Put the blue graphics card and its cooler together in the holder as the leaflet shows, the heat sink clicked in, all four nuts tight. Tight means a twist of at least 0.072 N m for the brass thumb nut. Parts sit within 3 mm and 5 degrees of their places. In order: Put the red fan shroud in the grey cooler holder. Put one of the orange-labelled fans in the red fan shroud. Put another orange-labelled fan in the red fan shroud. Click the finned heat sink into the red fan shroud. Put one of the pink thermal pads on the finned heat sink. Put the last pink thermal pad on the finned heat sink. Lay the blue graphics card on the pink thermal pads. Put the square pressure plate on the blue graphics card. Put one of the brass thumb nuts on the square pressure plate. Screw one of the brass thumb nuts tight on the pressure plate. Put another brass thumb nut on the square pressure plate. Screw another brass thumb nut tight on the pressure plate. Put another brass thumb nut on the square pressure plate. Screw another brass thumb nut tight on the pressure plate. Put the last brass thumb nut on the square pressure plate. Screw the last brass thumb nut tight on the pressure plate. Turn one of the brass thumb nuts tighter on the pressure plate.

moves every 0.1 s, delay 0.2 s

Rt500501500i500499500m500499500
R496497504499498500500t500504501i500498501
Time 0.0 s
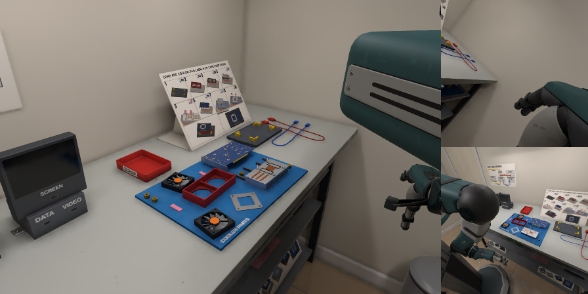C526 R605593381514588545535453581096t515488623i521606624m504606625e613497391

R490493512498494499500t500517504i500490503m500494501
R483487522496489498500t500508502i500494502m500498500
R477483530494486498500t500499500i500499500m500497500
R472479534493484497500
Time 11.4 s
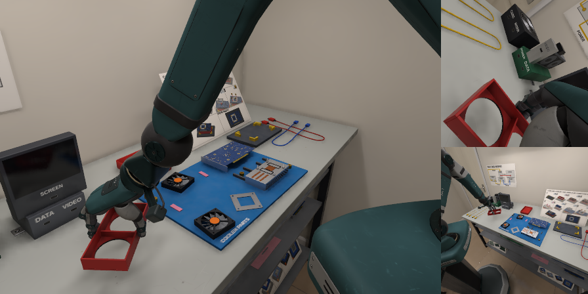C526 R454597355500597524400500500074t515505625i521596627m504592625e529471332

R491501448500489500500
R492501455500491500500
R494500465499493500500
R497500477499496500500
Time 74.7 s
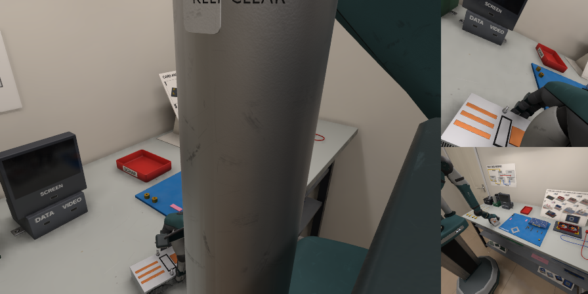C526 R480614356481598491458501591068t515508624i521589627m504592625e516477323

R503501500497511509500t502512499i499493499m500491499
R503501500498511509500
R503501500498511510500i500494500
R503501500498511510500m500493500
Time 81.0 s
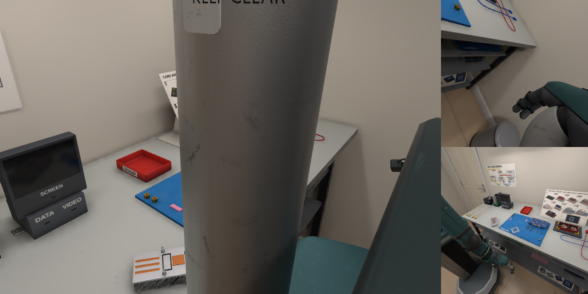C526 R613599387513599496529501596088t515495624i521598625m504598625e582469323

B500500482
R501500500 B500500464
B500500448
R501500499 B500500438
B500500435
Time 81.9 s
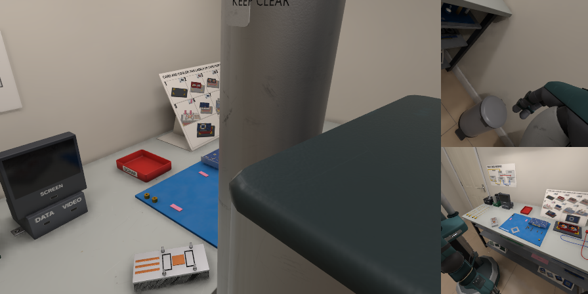C526 R639599369511599493550501587088t515495624i521598625m504598625e595469314

R499500501 B494500498
B484500501
B472500501
B461500501
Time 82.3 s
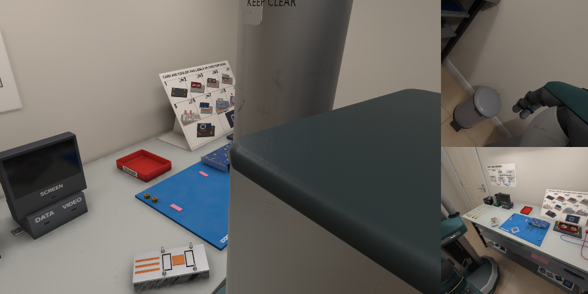C526 R645599363511599492555501583088t515495624i521598625m504598625e598469310

B451500501
B443500500
B437500500
B432500500
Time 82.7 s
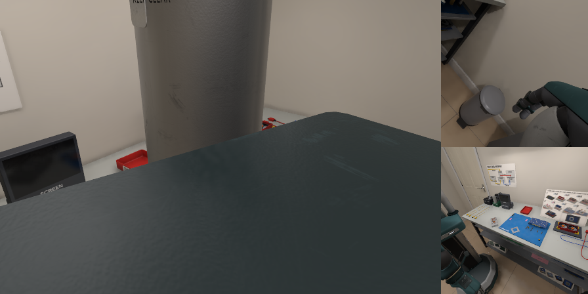C526 R633599354511599492555501584088t515495624i521598625m504598625e586469302

B431500500
B431500500
B434500500
B438500500
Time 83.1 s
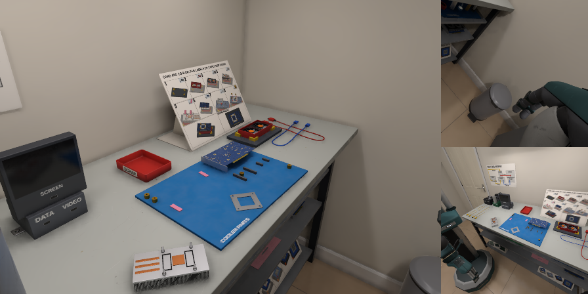C526 R611599338511599492555500584088t515495624i521598625m504598625e564469286

B445500500
B454500500
B465500500
B476500500
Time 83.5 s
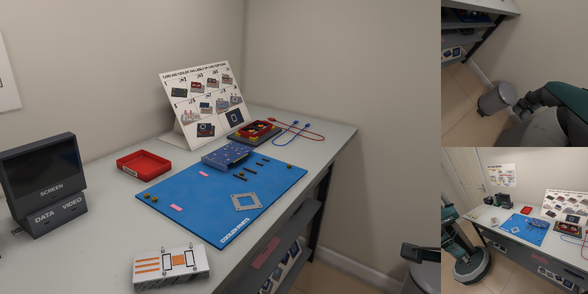C526 R590599322511599492555500584088t515495624i521598625m504598625e543469270

B488500500
B497500504
B501500512
B501500524
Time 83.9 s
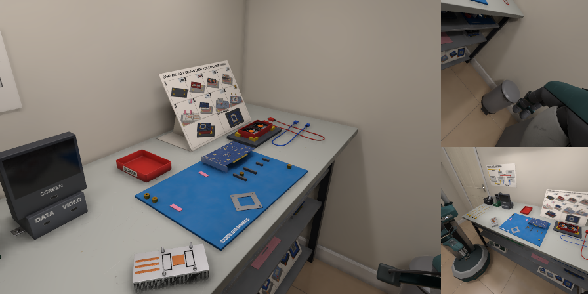C526 R581598316511599492555500584088t515495624i521598625m504598625e534469264

R499499500 B500500536
B500500547
R499500501 B500500557
B500500565
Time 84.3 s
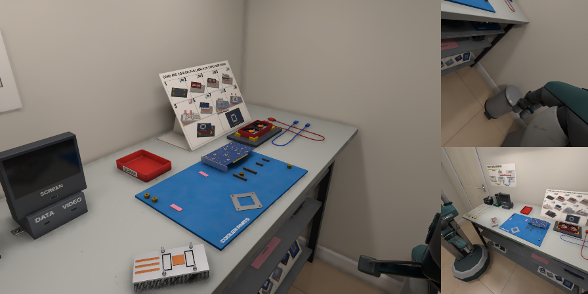C526 R575599322511599493550500587088t515495624i521598625m504598625e531469267

B500500572
B500500576
B500500580
B500500582
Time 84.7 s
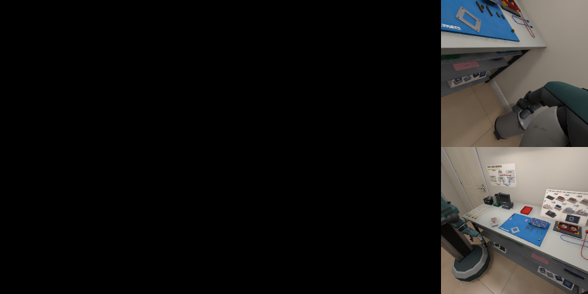C526 R554599337512599495533500594088t515495624i521598625m504598625e521469274

R499500500 B500500582
B500500581
B500500577
B500500573
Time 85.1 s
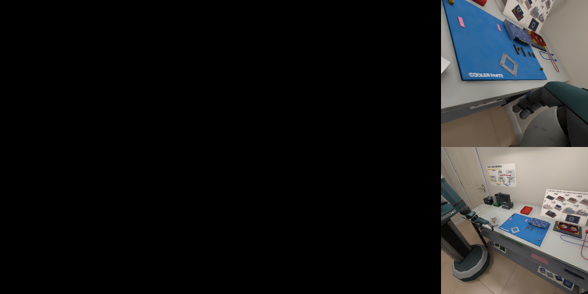C526 R524599350513599498510500599088t515495624i521598625m504598625e506469281

B500500566
B500500558
B500500548
R501499500 B500500538
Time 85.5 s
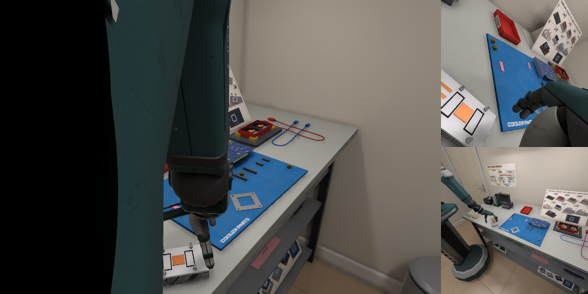C526 R494599355513599501489501599088t515495624i521598625m504598625e492469285

B500500527
R501500500 B500500516
hold
R501500500
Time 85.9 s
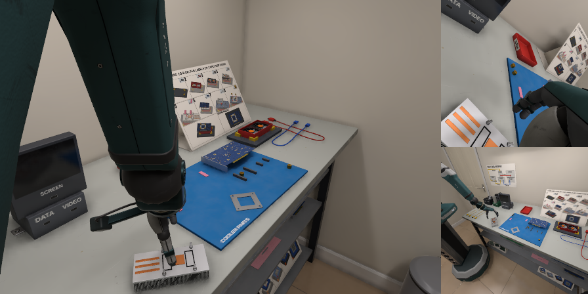C526 R478599355513599503478500597088t515495624i521598625m504598625e484468285

hold
R500500500
hold
hold
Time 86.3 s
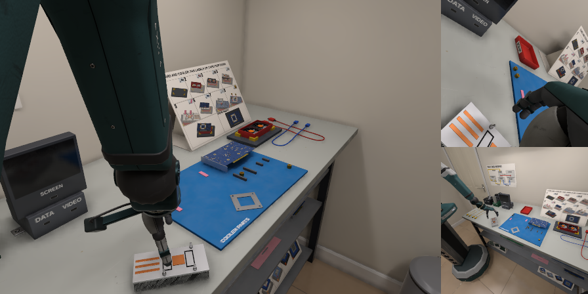C526 R477599355513599503477500597088t515495624i521598625m504598625e483468285

hold
R502509500
R503518500
R503524500
R503524500
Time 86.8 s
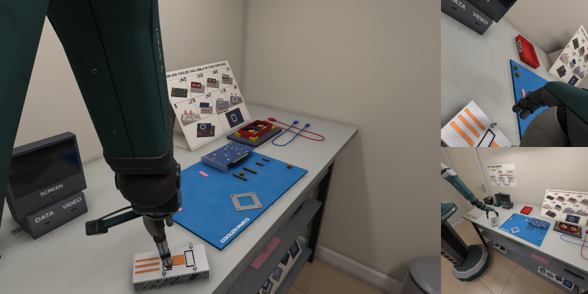C526 R478601355513599503477501597088t515495624i521598625m504598625e483469286

R502521499501500500500
R501518499
R501516500
R501514500
